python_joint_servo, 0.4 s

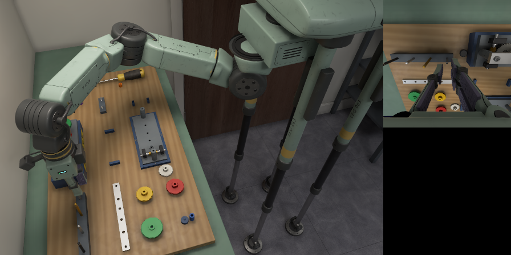R joints 26 106 -84 83 -74 98 62, 763 166 102, -1 0 -100, -5 -100 0, 18. Torso joints 618. Base. Camera 634 658 791, -22 -63 -74, -95 33 1
arm.servo_j([0.452, 1.851, -1.464, 1.443, -1.299, 1.715, 1.075])
arm.gripper.move(0.018)
torso.move(0.618)
base.move(0.000, 0.000, 0.000)

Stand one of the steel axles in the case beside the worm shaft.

arm.servo_j([0.457, 1.848, -1.465, 1.454, -1.303, 1.708, 1.079])
